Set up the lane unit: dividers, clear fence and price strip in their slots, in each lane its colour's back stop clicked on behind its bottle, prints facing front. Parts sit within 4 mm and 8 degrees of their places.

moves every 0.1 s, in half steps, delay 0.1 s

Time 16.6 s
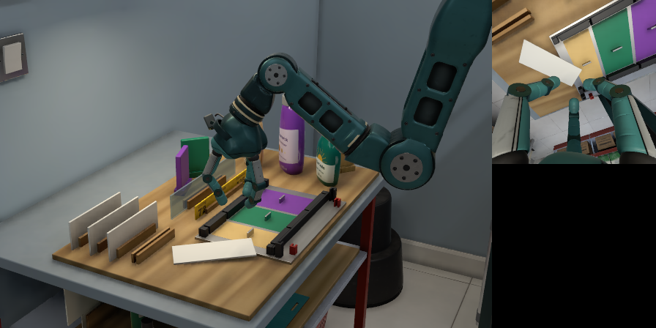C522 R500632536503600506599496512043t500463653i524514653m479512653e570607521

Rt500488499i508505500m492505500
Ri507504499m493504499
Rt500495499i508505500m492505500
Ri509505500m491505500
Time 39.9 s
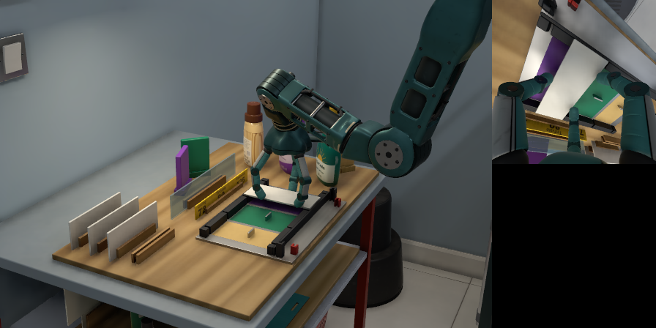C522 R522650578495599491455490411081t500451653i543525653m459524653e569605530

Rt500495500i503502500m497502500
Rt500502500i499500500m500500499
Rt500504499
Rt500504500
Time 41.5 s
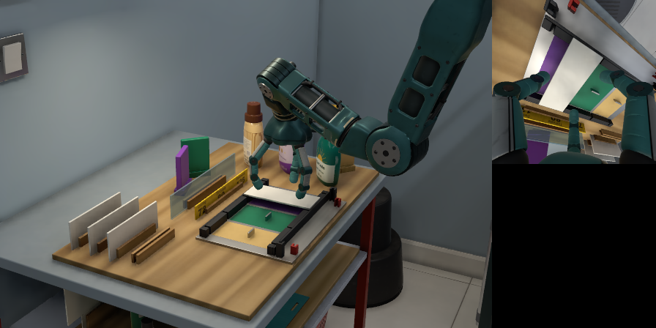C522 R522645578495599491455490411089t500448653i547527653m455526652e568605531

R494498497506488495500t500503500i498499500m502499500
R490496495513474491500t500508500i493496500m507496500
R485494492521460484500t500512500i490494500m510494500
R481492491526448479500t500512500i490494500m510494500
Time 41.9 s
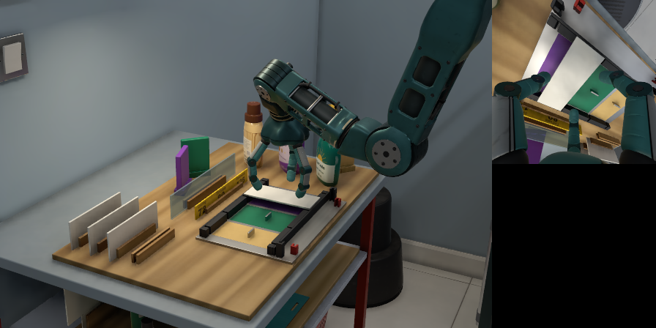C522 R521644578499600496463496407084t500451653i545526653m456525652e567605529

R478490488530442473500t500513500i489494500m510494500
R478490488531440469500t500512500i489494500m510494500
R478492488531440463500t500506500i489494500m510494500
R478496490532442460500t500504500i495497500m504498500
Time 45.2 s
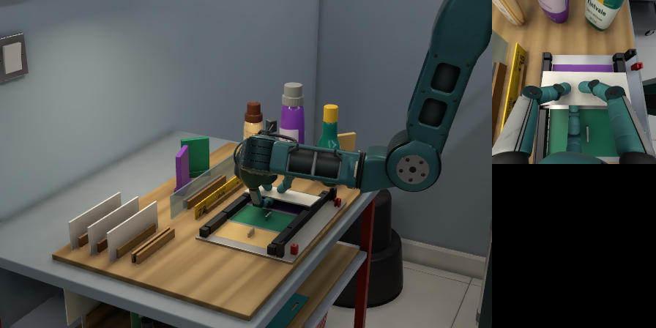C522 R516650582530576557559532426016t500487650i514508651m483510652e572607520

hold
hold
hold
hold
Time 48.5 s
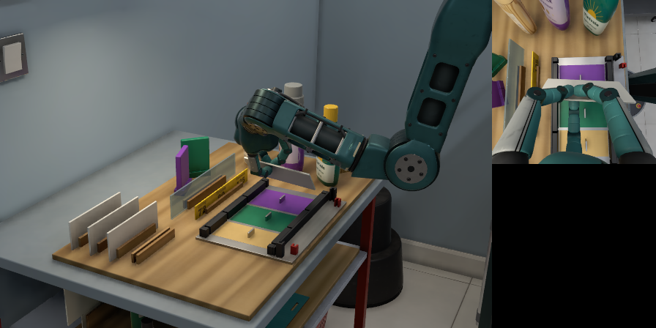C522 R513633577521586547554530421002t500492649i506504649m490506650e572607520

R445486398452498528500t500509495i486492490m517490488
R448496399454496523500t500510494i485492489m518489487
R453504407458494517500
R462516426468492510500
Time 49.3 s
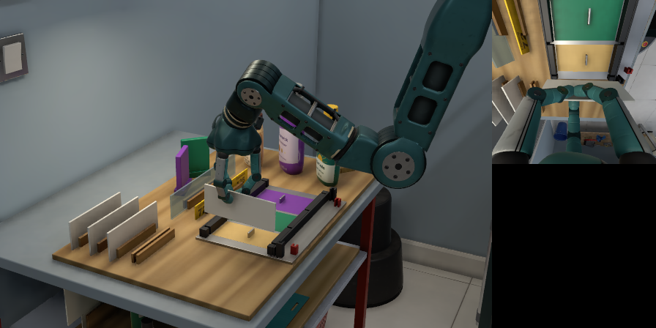C522 R495636543495600497553500415001t500493648i506503648m490506650e566606520

hold
hold
R500500500
R500502500
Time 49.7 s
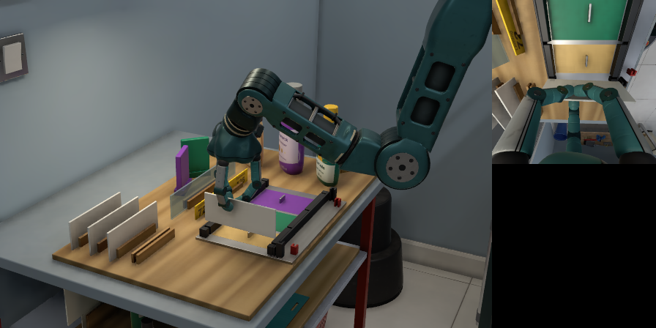C522 R495638543495600497553500415001t500492649i506504648m490506650e567606519

R500504500503498506500
R500504500502496511500
R503504500504496510500
R503506500505498509500
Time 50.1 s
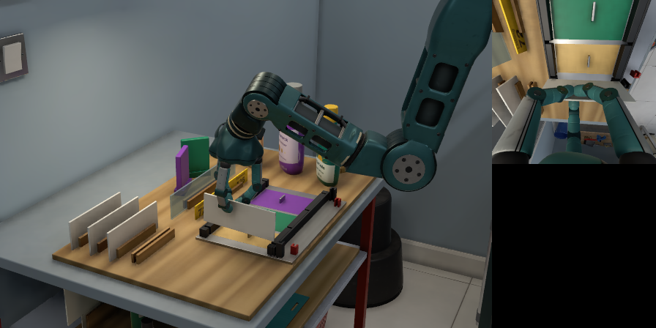C522 R495639543490599498554504416001t500492649i506504648m490506650e570607519

R501508499
R501510499500500503500
R506510497
R510510496499500499500
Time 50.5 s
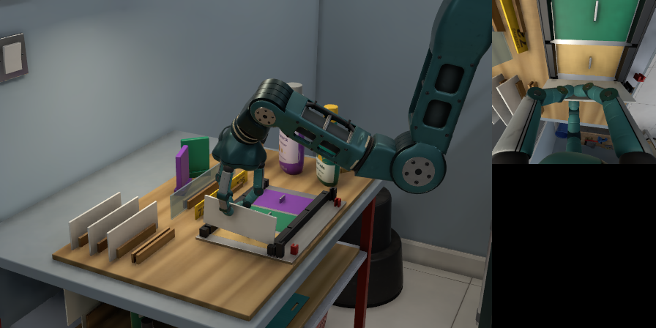C522 R495641542487599499555507416001t500492649i506504648m490506650e574607518

R506508497499500496500
R500510500497500494500
R499512501497500494500t500505497i491495494m513492492
R499514501497500494500t500507496i488493492m515491490
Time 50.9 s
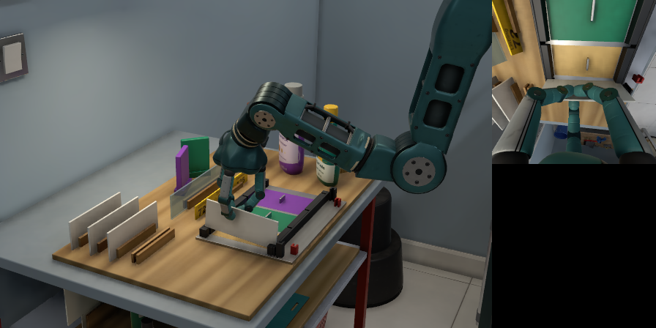C522 R496643542489599498555504416001t500492649i506504648m490506650e574608518

R496514501497500494500t500505497i491495494m513492492
R496512501497500494500
Rm512493493
hold
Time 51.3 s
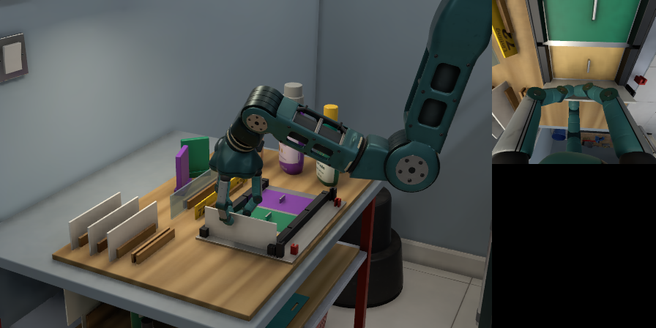C522 R495646543493600496555501416001t500492649i506504648m490506650e571607519

R500500500
hold
Rt500504498i492495495
Rt500501499i496498497m508496495
Rt500494502i504502502m500500499
Rt500489504i510506504m495503502
Rt500489504i511506504m494504503
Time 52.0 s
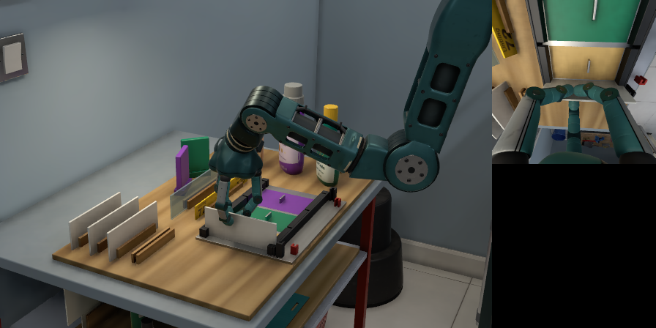C522 R495646543493600496555501416005t500489649i508504649m488507650e571607519

Ri510506503m494504503
Ri504502501m497502501
Rt500499500
Rt500501500i499499500
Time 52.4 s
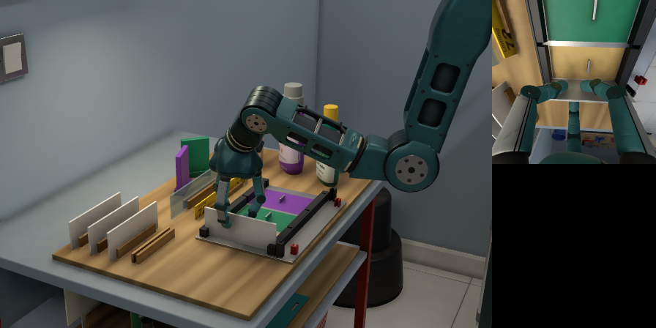C522 R495646543493600496555501416024t500480653i518510653m483510653e571607519

Rt500501500
hold
R500496500t500497500i502501500m498501500
R500478500t500492500i507504500m494504500
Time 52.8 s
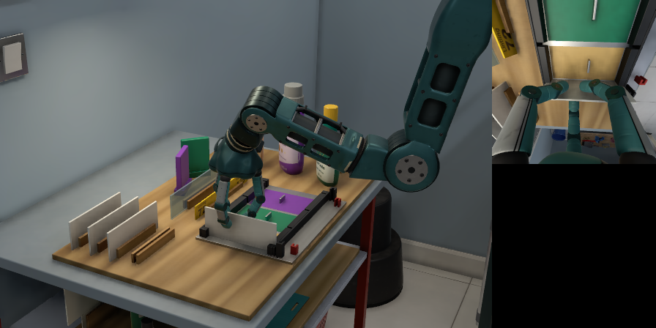C522 R495646543493600496555501416022t500481653i517510653m483510652e571607519

R499458501
R483448502499496501500
R462446505497492500500
R432444511496486501500
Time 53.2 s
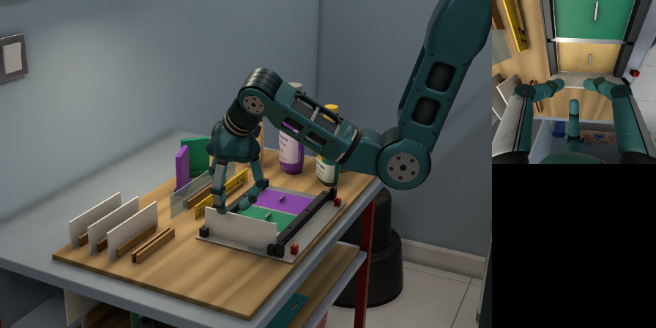C522 R493637543493600496557500418037t500473653i523513653m477513652e568606520

R406442516494480503500
R390444516493474504500
R385446516493472504500
R385448516494472505500
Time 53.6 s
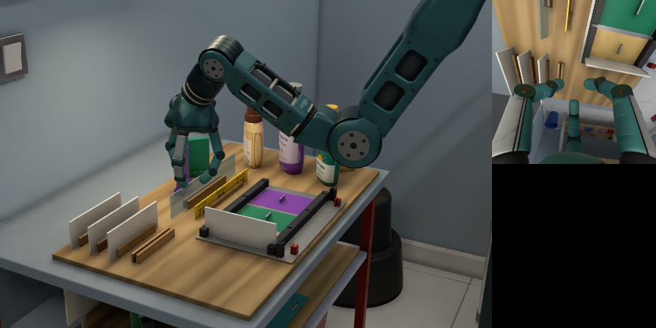C522 R472625546493599490569498428038t500473653i524514653m477513652e548599525

R386452515493472507500
R387456516491474508500
R392460515492476510500
R405472511492480510500
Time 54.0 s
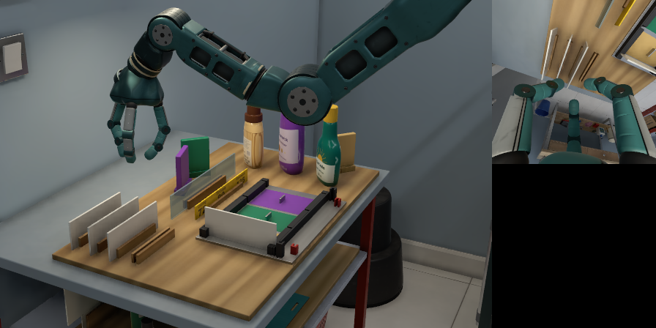C522 R447614549492598482583497444038t500473653i524514653m477513652e528582532

R417486510492486510500
R440502509492492510500
R462514505497496508500
R482528501498498504500
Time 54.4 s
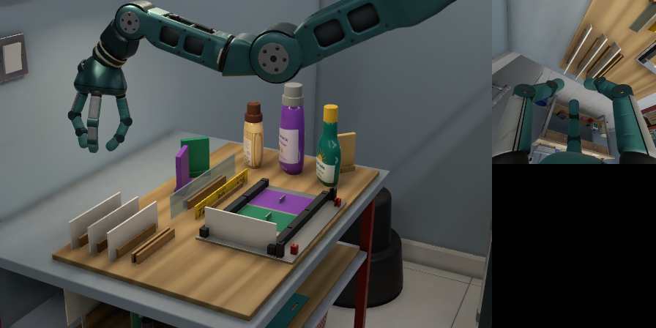C522 R431612551489596476588499453038t500473653i524514653m477513652e516565537

R493532498
R500524500
hold
hold
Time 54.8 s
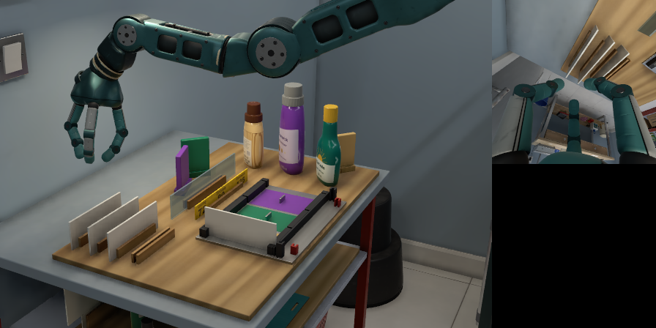C522 R429617551488596475588499453038t500473653i524514653m477513652e515563538

hold
hold
R500508500e501512499
R500524500e501528499
R500540500e501542499
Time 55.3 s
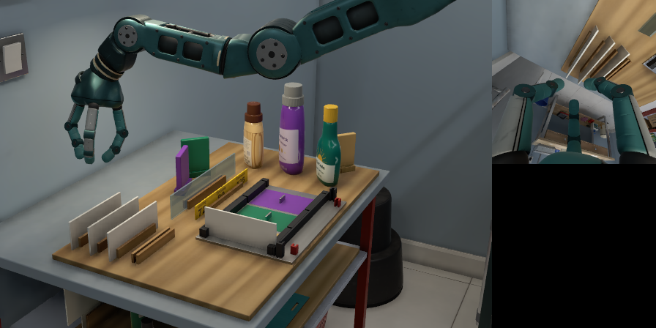C522 R429618551487596476588500453038t500473653i524514653m477513652e515564538

R499550499e501546499
R499556499e501546499
R500552500e500546500
R500546500e501546501
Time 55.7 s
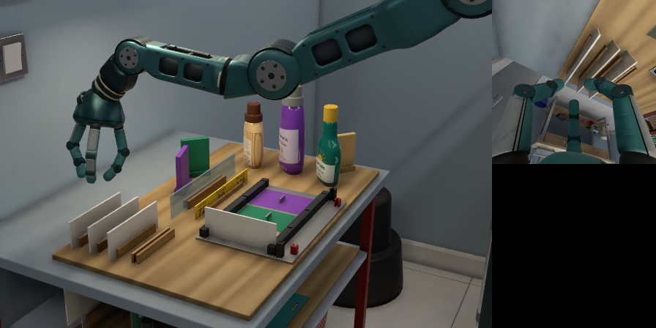C522 R429628551487596476588500453038t500473653i524514653m477513652e515574538

R500540500e501546501
R500530500e500544500
R500514500
R500502500
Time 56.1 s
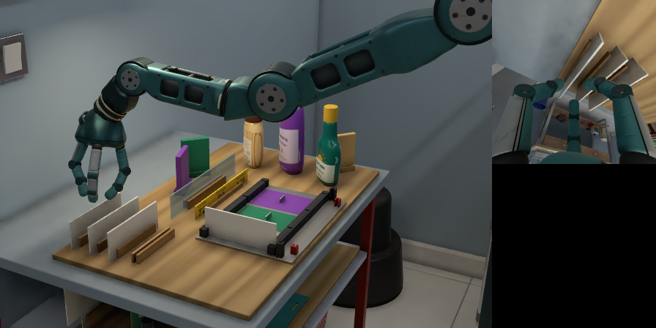C522 R429637551487596476588500453038t500473653i524514653m477513652e515584538

hold
hold
hold
R500514503t500502500i498499500m501499500
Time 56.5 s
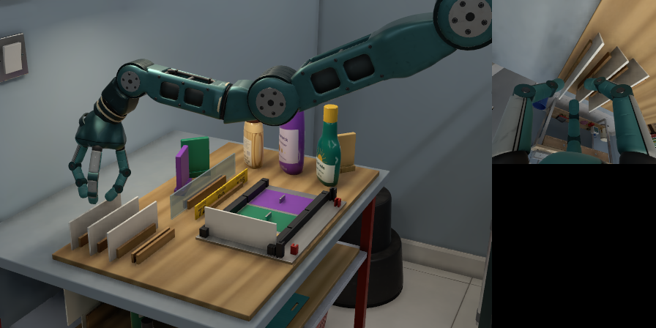C522 R429638551487596476588500453038t500473653i524514653m477513652e515584538

R500528503501500501500t500506500i495497500m504497500
R500534503
R501534501t500506500i495497500m504497500
R501524501t500506500i495497500m504497500
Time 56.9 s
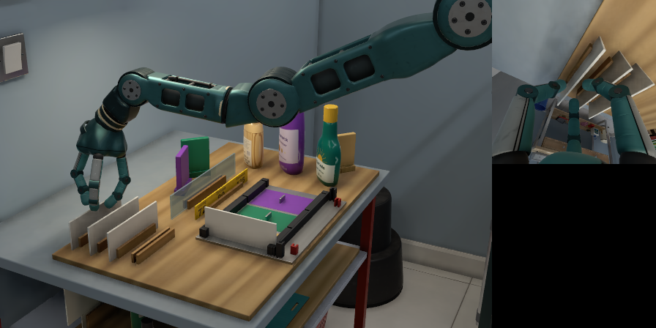C522 R429643552487596476588500453030t500478653i520512653m480512653e515585538

R500516500t500506500i495497500m504497500
R500508500t500506500i495497500m505497500
Rt500506500i495497500m505497500
Rt500506500i495497500m505497500
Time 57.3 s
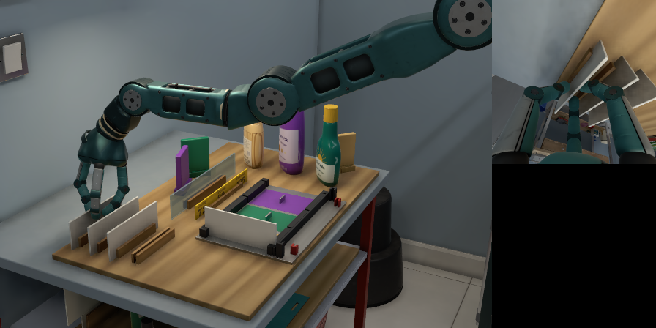C522 R429646552487596476588500453017t500485653i515509653m484509653e515584538

Rt500506500i495497500m505497500
Rt500501500i495497500m505497500
R500500500499498501500t500500499i498499499m505497499
Rt500506497i494497497m505497497
